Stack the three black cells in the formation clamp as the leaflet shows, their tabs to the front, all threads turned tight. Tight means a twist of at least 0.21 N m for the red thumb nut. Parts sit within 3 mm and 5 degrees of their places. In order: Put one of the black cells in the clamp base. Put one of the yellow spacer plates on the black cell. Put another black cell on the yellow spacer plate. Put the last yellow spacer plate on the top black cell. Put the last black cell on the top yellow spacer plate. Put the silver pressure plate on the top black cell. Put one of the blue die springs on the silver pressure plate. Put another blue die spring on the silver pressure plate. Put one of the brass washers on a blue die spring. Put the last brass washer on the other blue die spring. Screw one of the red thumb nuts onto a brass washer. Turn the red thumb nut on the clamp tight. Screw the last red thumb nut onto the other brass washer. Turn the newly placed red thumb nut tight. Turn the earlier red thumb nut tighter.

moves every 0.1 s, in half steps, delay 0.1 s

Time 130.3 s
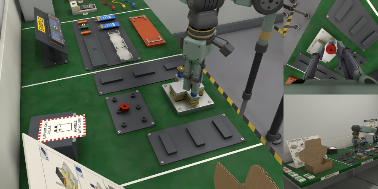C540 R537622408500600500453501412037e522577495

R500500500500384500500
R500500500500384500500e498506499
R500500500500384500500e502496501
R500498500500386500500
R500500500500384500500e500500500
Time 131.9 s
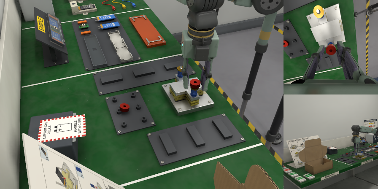C540 R537622407500600500600500501036e522580495

hold
hold
hold
hold
R500500500500500500490
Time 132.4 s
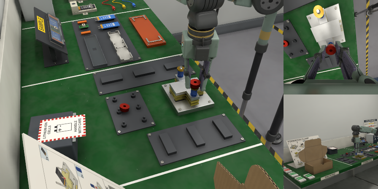C540 R537622407500600500600500501027e522580495

R500500500500506500500
R500500500500522500500
R500500500500546500500
R500500500500576500500
R500500500500600500500
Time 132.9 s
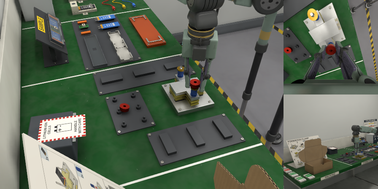C540 R537622407500600500597500477027e522579495

R500500500500610500500
R500500500500616500500e510462506
R500500500500614500500
R500500500500616500500
R500500500500616500500
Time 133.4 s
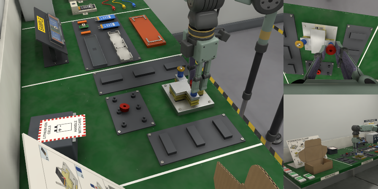C540 R537622407500600500531500405026e524570497

R500500500500614500500e503494499
R499500502500614500500
R499500502500616500500e497508501
R499500502500616500500
R499500502500614500500e502496501
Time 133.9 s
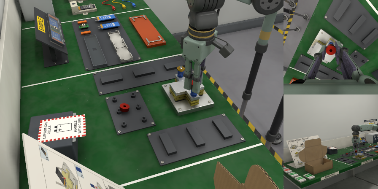C540 R537622407500600500432500427026e525567497

R499500502500614500500e498504499
R499500502500616500500
R499500502500614500500e498504499
R499500502500616500500
R499500502500616500500e497508501
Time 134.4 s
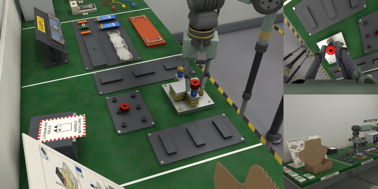C540 R537622407500600500403500523026e526567497

R499500502500616500500e497508501
R501500503500616500500e499504502
R501500503500616500500e499502502
R501500503500616500500e502496501
R501500503500614500500e499502502
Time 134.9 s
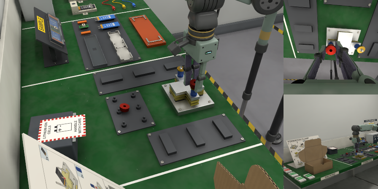C540 R537622407500600500473500596026e525567497

R501500503500614500500e501498503
R501500503500614500500e499502502
R501500503500614500500e499502502
R502500501500600500500
R502500501500574500500
